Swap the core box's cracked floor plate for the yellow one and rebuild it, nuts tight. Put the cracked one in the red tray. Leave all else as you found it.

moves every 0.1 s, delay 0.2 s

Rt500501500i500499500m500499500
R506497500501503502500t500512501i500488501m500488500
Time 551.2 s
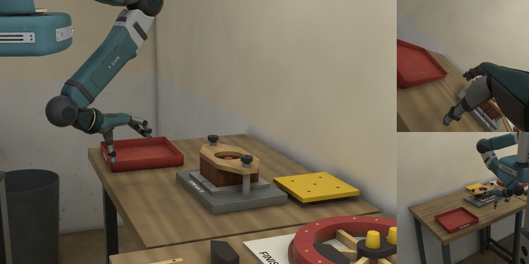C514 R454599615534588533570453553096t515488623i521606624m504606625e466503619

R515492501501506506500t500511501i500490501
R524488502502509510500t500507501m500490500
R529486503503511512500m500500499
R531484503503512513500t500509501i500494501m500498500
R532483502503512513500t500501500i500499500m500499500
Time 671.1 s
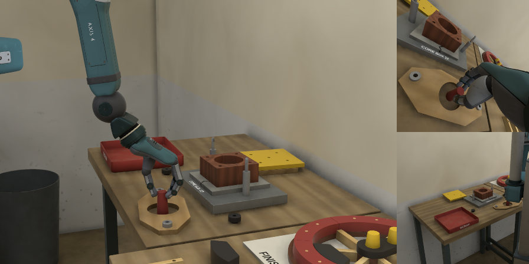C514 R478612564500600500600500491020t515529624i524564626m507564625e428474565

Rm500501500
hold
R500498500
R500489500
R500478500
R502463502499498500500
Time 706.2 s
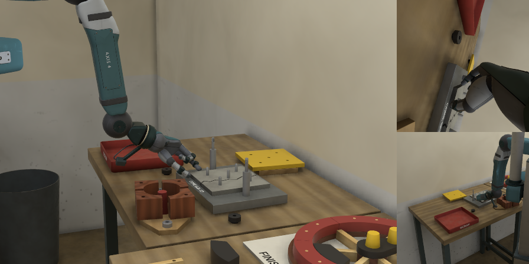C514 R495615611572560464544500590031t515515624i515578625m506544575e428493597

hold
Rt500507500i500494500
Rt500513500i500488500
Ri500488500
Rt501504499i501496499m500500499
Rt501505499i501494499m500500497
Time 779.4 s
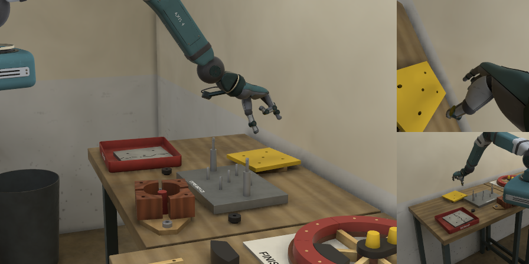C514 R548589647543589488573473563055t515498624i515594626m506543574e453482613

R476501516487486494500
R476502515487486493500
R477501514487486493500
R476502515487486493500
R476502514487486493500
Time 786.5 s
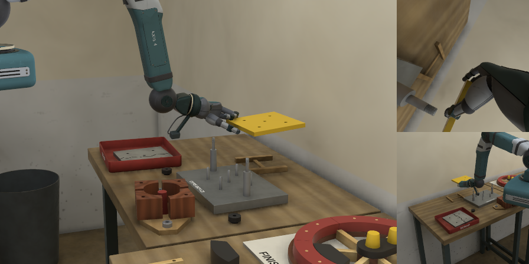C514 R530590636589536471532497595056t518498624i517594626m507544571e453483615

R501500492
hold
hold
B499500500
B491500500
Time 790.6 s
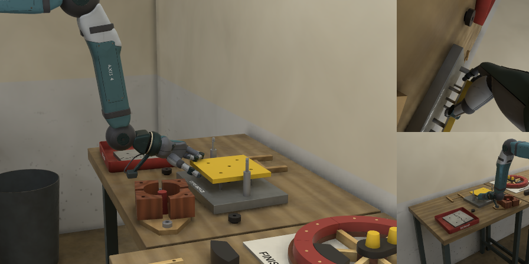C514 R504612607585540466537501593056t518498624i517594626m507544572e430500591

hold
hold
hold
R500502500500500501500
R500505500
R500506500500500501500
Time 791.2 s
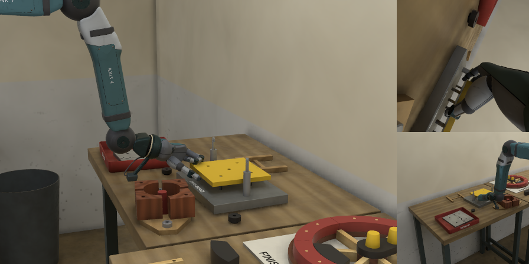C514 R503613607585540466537501593056t518498624i517594626m507544572e430502591

R500505499501501501500
R500503499501501502500
R500503500501501503500
R501501500502502505500
R501499500503502506500
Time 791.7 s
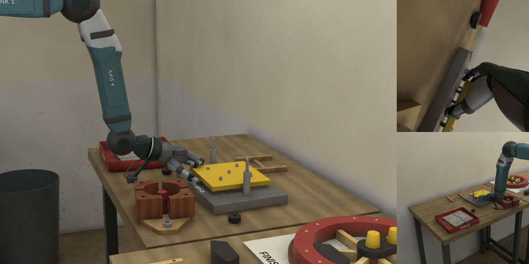C514 R503616607584543466538501593056t518498624i517594625m507544572e430504591

R501499499502502505500
hold
hold
R499499500501501502500
R497499501502501505500
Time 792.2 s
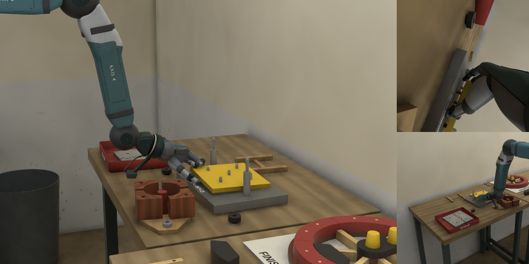C514 R503616607579550465540501592055t517498624i516594625m507544572e430501591

R495499503502501506500
R493498504502501505500
R492498504502501504500
R492497504501500503500i500501500m500500502
R494489503501500502500
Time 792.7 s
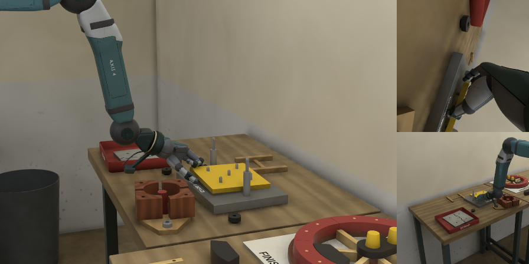C514 R501616608575557466541501591055t515499624i516594625m507544572e429498591

R498480501502501501500
R499484500502501501500
R500493499
hold
hold
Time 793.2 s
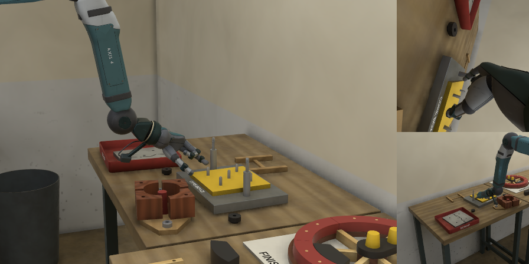C514 R499610609573560467542500591055t515499624i516595625m507544574e428491592

hold
R500500500t500499500i501502500m499499504
Rt500495500i503506500m499503521
Rt500496500i506506500m498524543
Rt500494500i506508499m500548545
Rt500496500i505503500m500558530
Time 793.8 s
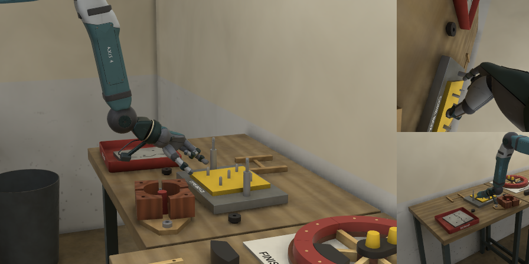C514 R499610609573560467542500591057t515497624i517597626m506543580e428490592

Rt500494499i503503499m502541510
Ri502502500m501520501
Rm501508499
R500497500t500505501i500494501m501495500
R500480499500501501500t500515501i500488501m500489500
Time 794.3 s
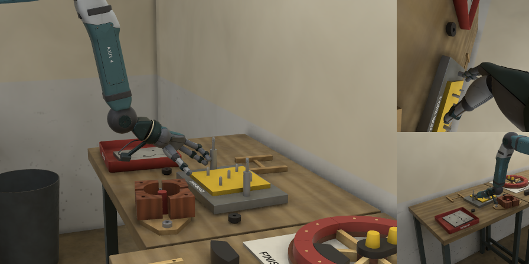C514 R499610609573560467542500591096t515489624i524604625m506603626e428490592

R500462496501502502500t500515501i500489500
R498453489504505505500t500512500m500489500
R497457481507509508500t500510500i500493499m500489500
R497471476510512510500t500512500i500489500m500488500
R497485473511514511500t500512500i500488500m500488500
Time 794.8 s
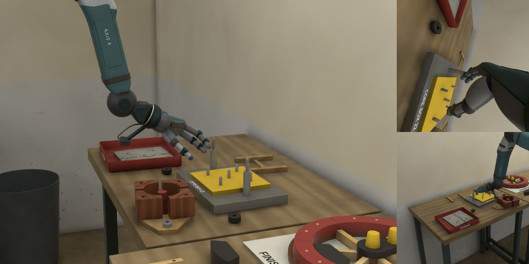C514 R498598607569563466545499589073t515504625i524592626m506593626e425478590

R496495472510515511500t500510500i500488500m500488500
R497497472510515511500t500499500i500499500m500499500
R496498473510515510500t500501500i500499500m500499500
R497498473510515510500t500502500i500496500m500497500
R497499472510516510500i500495500
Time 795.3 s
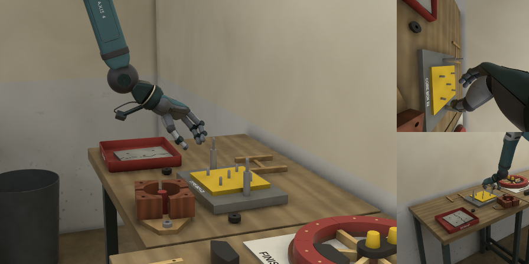C514 R495590594547581465565494575044t515517625i524578625m506576626e422465582

R497499473510516509500t500504500i500495500
R496500473509516509500t500503499i500499499m500498499
R496502473509516509500t500500499i500499500
R497512473509516508500t500501500m500500499
R497525475508515507500m500501500
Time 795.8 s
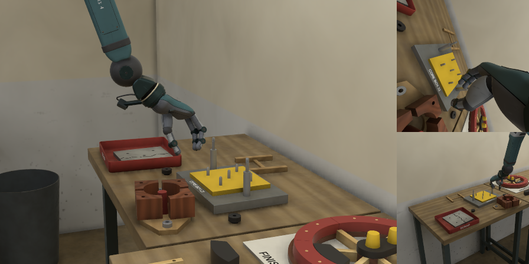C514 R493590581523593470585496553038t515520625i524574625m506573626e421461574

R498536483505510505500
R499537491503505502500
R500524496501502501500
Rt500499500
hold
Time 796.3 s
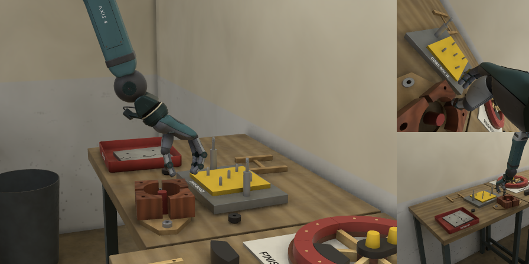C514 R491603572508597478594500534037t515521625i524574625m506573625e426470569

R499500500
R499502501
R498513501499499499500
R497522502499498499500
R497518502
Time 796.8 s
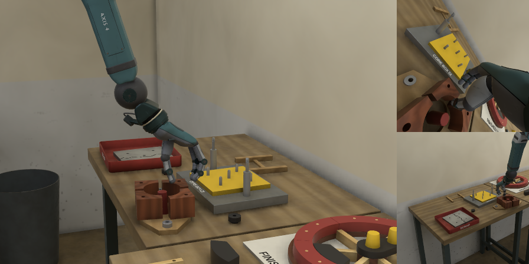C514 R491606571507597478594500533038t515520625i524574625m506573625e427472568

R499507501
hold
Rt500506500i500494500m500495500
Rt500512500i500488500m500489500
Rt500512500i500487500m500489500
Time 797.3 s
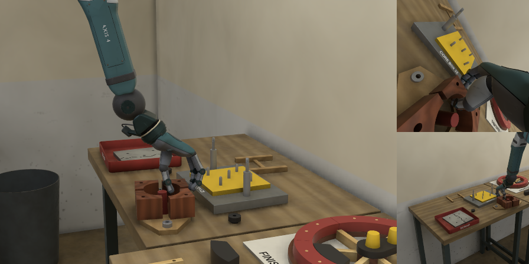C514 R490612572509597478594500535038t515520625i524574625m506573625e429477569

Rt500511500m500489500
Rt501509497i499496498m500498499
Rt503523491i498489495m500494496
Rt505536482i497483492m499488492
Rt504534484i497481493m499486493
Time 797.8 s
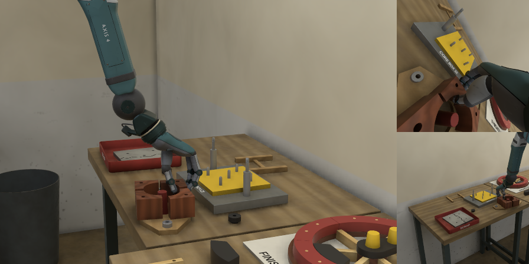C514 R490612572509597478594500535020t515528625i524564626m506562626e429477569

Rt504534484i496478492m499484493
hold
hold
Ri498478492
hold
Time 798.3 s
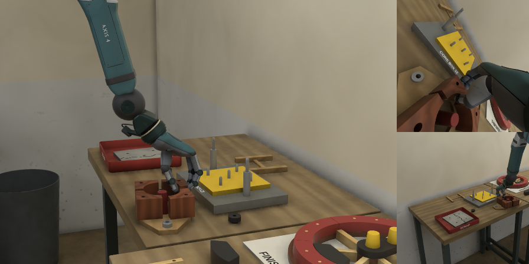C514 R490612572509597478594500535017t515532624i523565625m506563624e429477569

R500498500
R500490500
R500479500
R500463500
R501451501
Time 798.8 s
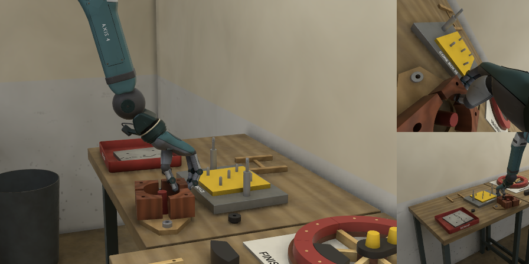C514 R490610572508597478594500535017t515532624i524565625m506563624e429476569

R506446506500499500500
R513450513500497500500
R523461523500495500500
R532474531500494500500
R537487536500494500500
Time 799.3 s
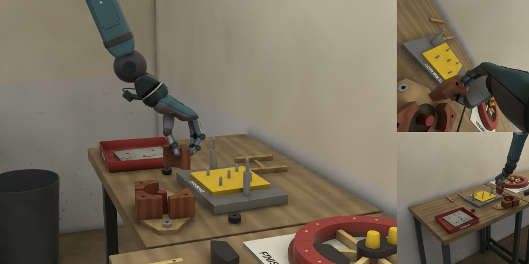C514 R492587574509597478593499536017t515532624i524565625m506563624e420458570

R539495539500494500500
R539499540500494500500
R539500541500494500500
R539501541500494499500
R537505539500494499500
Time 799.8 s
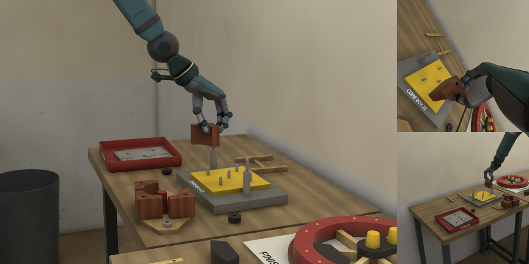C514 R511580592511597478589500546017t515532624i524565625m506563624e422464577

R530520532500496499500
R521535523500497499500
R511536512
R503528504
R500520501
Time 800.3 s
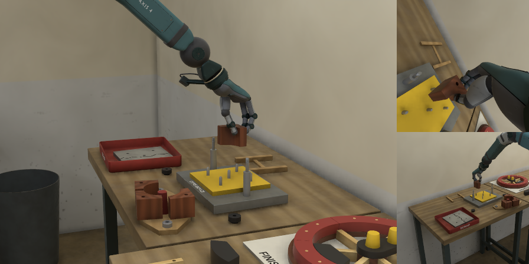C514 R528588609513597479585500553017t515532624i524565625m506563624e429484585

R499517500
R500510500
hold
R499500500
hold
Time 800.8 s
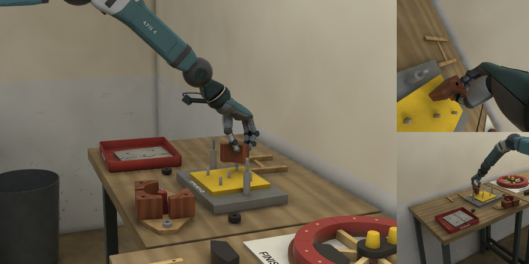C514 R529598610514597479584500554017t515532624i524565625m506563624e431493586

R500500500
R500501498501502501500
R500503496502503501500
R500506496502503501500
R500508498
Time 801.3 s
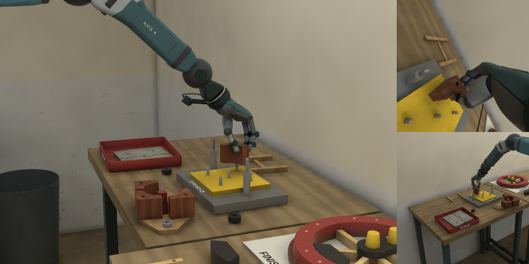C514 R529599610513597479585500553017t515532624i524565625m506563624e431494585

R500506500
hold
R499500500
hold
R500501500
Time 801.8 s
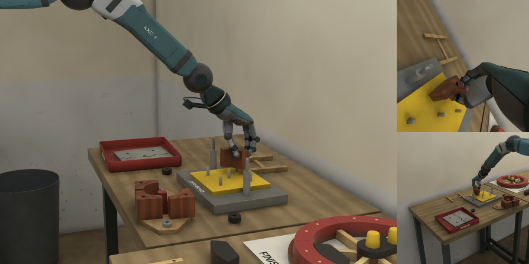C514 R529601609512597481586500551017t515532624i524565625m506563624e431496585

R500507500
R500513500
R499511500
hold
hold
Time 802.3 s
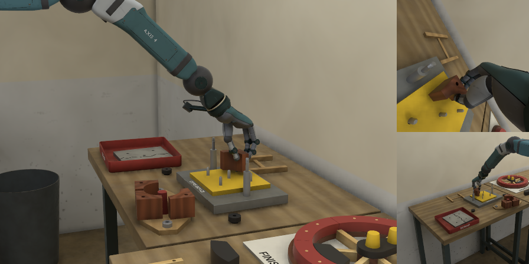C514 R529604609512597480586499551017t515532624i524565625m506563624e431498585

hold
Rt504526489i498483494m499488495
Rt501509498i499494499m500496499
Rt500499500i500501500m500501500
Rt500497500i500503500m500503500
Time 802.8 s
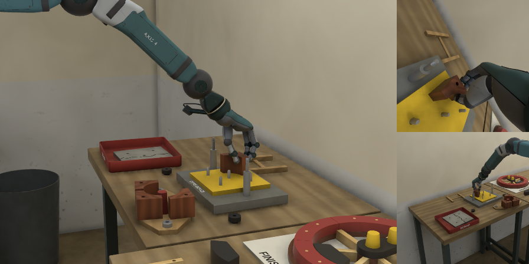C514 R528605609512597481586499551017t515531624i524565625m506563624e431499585

Rt500496500i500505500m500505500
Rt500491500i500508499m500509500
hold
R501500500t500495501i500502500m500504501
R501498500t500499500
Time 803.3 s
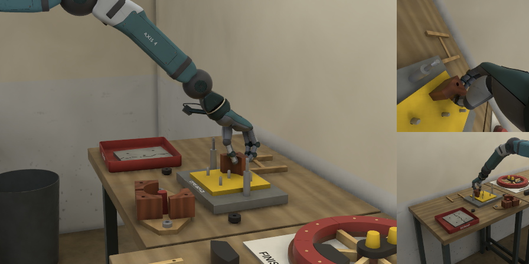C514 R528605609512597480586500551028t515526624i524571626m506568625e431499585

R500490500
R498478499i500499500
R491465494501502500500
R481460487503505501500t500499500m500501500
R468471478505509502500
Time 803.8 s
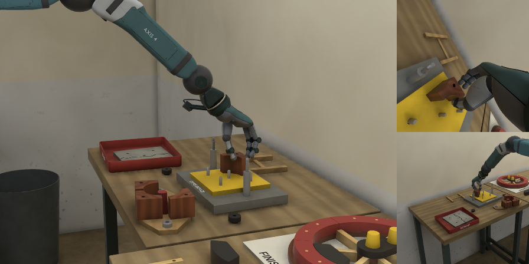C514 R528601609512597480586499551036t515522624i524573626m506572626e431495585

R458487471506512503500
R453497467507513503500
R452500466507514503500
R451500466507514503500
R451500466507515503500
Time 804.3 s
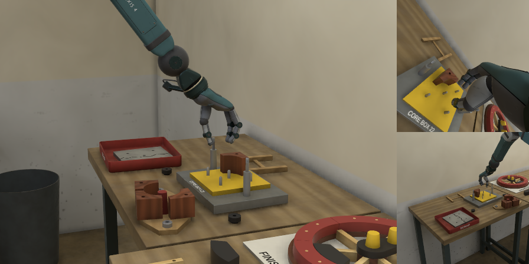C514 R511590598507599488593498536037t515521624i524573625m506573626e425471580

R451500466507515502500
R452501466507515502500
R452502466507516502500
R452505466507516502500
R456516469506515502500
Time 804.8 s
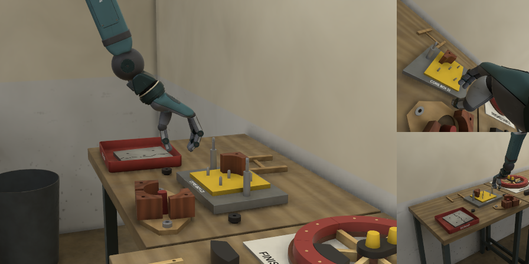C514 R486589582503600499599498510037t515521624i524573625m506573626e419458572

R463528473505513502500
R476536482503509501500
R489535491502504500500
R496523497
R499509499500500500500
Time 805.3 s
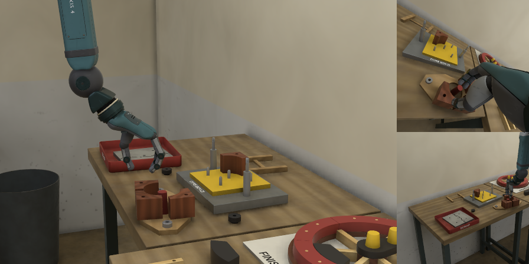C514 R466599568501600509599500486037t515521624i524573625m506573626e421460564

hold
hold
hold
R501512500499499500500
R500522501499498501500t500505500i500494500m500494500
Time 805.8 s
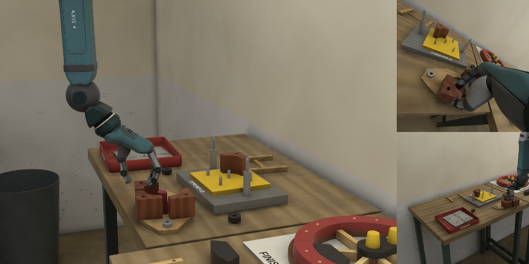C514 R465605568502600510599500485037t515521624i524573625m506573626e424466564

R500519501t500511500i500488500m500487500
Rt500511500i500488500
Rt500511500i500494499m500494499
Rt501505499i500496499m500497499
Rt502520493i498490496m500491495
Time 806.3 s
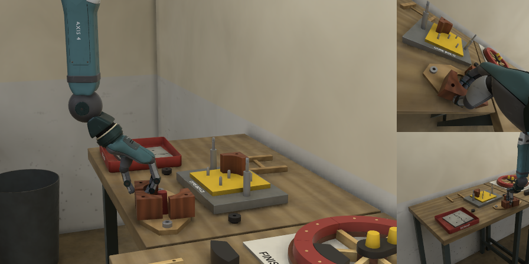C514 R465612568500600509599501487021t515528625i524565626m506564626e427472564

Rt504532486i497483494m499483492
Rt505536483i497480492m499481490
Rt505536483i497479492m499481491
hold
hold
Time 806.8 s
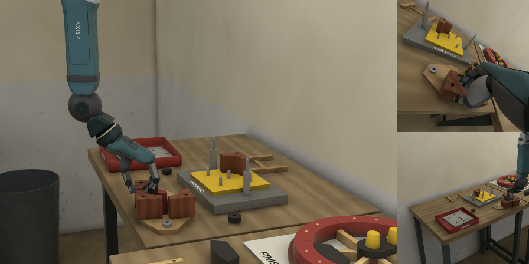C514 R465612568501600509599501487017t515530624i523564625m506563625e427472564

Rt504532486i498481493m498482492
Rt503525490i499484495m498486494
R500499500i498485495
R500490500
R500479500
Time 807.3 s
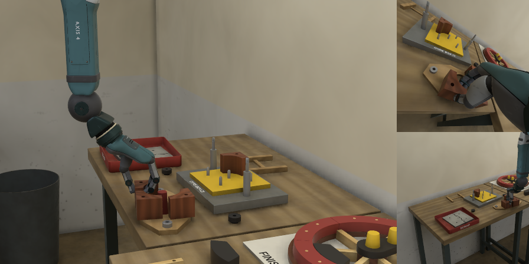C514 R465612568501600509599501487017t515530624i524563625m508563625e427472564

R500464500
R501452501
R506447505500499500500t503529488i498483494m498485493
R512450510500497500500t504533486i498482493m498483492
R523461519499495500500t505536483i497480492m498481491
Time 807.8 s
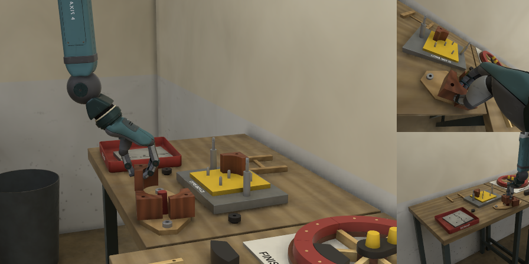C514 R465598568501600509599500487018t515530624i523563626m507562625e420459564

R534472527499493500500i497480492
R540485532499492500500m500482491
R543493534499493500500t504536483m502483492
R543499535500493500500
R543500535500493500500
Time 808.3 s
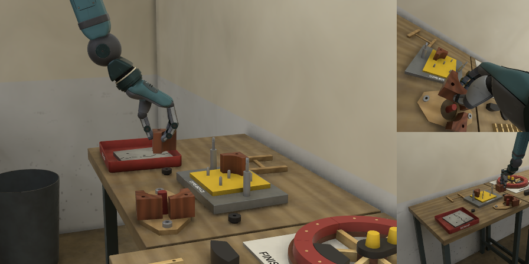C514 R478580578500600508600500496017t516530624i522563625m504561625e412448569

R542501535499493500500
R540505534500494500500
R532520527500496499500
R523533520500497499500
R512534510
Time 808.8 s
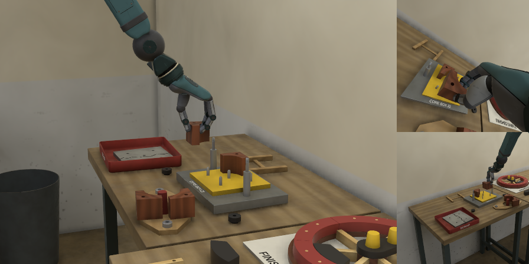C514 R500581595498600506600502508017t516530624i523563625m508561625e419459577

R504527504t502535483m497482491
R499520500
R499517500t501530488i499483494m498485493
R500511500t500525490i499485495m500488494
R500504500
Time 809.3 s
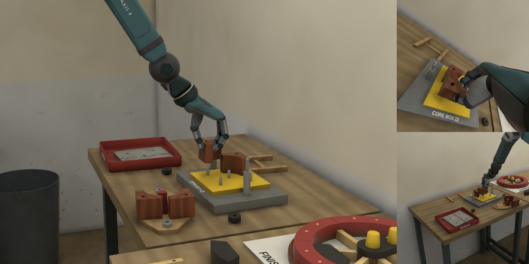C514 R506595600498600506599501511017t516530624i522563625m505561625e426473580

Ri498486495
hold
R500500500
R502502499501501499500
R504504499501501498500
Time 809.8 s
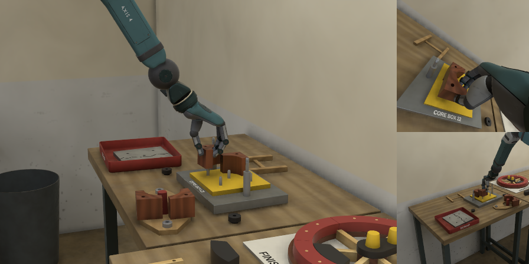C514 R506598600499600506599501511018t514530624i523563625m506562625e427475580

R503506499501501498500
R501508500t503528490i499485495m500486494
R500506500t503531487i498484494m500484492
Rt504535485i498482493m499483491
Rt504536484i497481493m499482491
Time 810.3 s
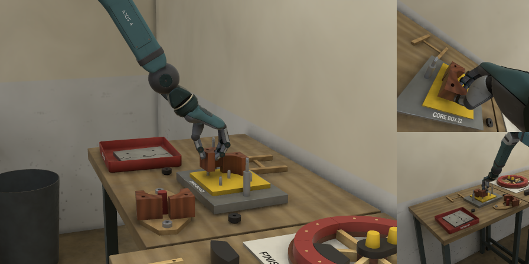C514 R507600600501600507600498509018t514529624i524563625m506562625e428477580

hold
R500501500
R500508500
R499513501
R499511501
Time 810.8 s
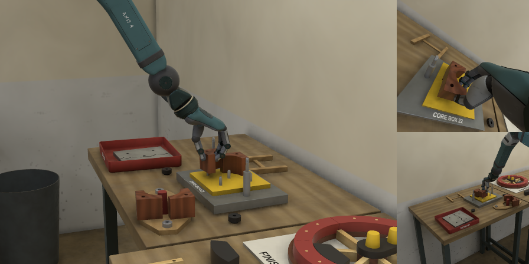C514 R508601600501600507600498509017t514529624i525562625m508562625e428478580

hold
hold
Rt505537483i496482493m497482491
Rt504528489i497487495m498486494
Rt501510497i499495498m499495498
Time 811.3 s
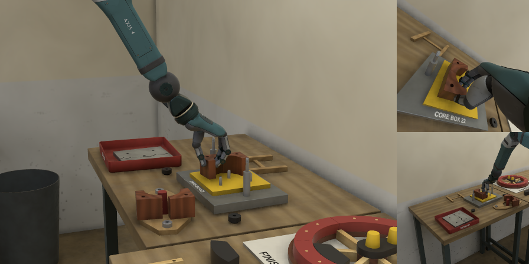C514 R508605600501600507600498509017t514529624i525562625m508562625e429481580

Rt500499500i501501500m501501500
Rt500497500i501503500m501503500
Rt500495500i501504500m501505500
Rt500491500i500510500m500510500
Rt501494500i499510499m499509499
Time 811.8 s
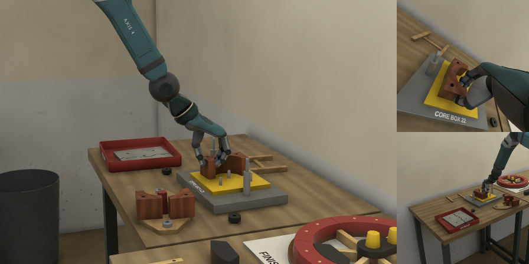C514 R508605600501600507600498509021t514527624i525564626m508564626e429481580

R500500500i499507500m498505500
Rt501500500i499501500
Ri500498500
R500498500m500499500
R500489500
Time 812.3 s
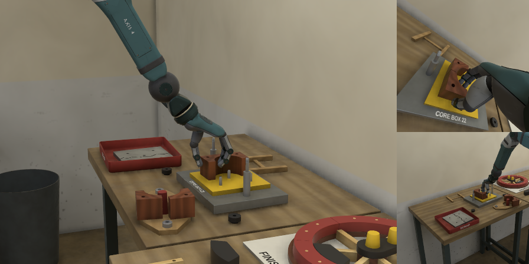C514 R507605600501600507600498509038t515521624i524575625m507573625e429481580

R499478499
R497467492
R494463483499501500500t500499500i500501500m500501500
R489472470498503501500
R484487459498504501500
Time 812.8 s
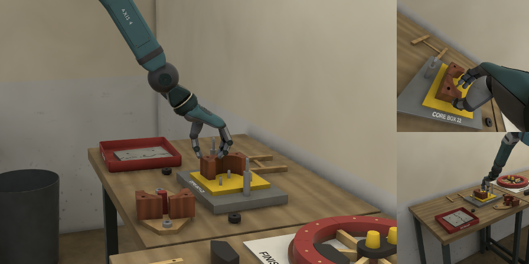C514 R507597599501600507600498509036t515521624i524573625m507572625e427474579

R482497453497504501500
R482500452497504500500
R482502452497505501500
R483507453497505501500
R485519458497504501500
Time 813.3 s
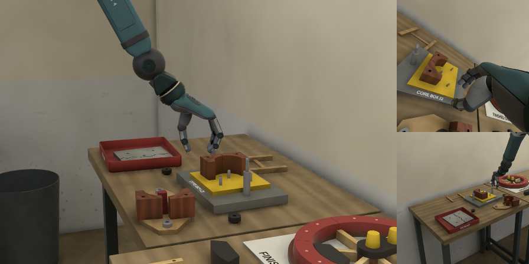C514 R499590579501600503600499503038t515520624i524574625m507573625e423463570

R488531466498504501500
R493534479
R497531490
R498519496
hold
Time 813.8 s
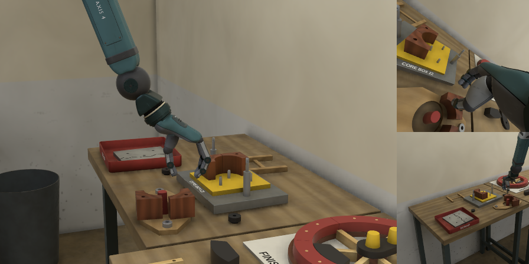C514 R492600561500600499600500496038t515520624i524574625m507573625e425468561

hold
R500500500500500500500
R500502500
R500513500497496500500
R499522500495493500500
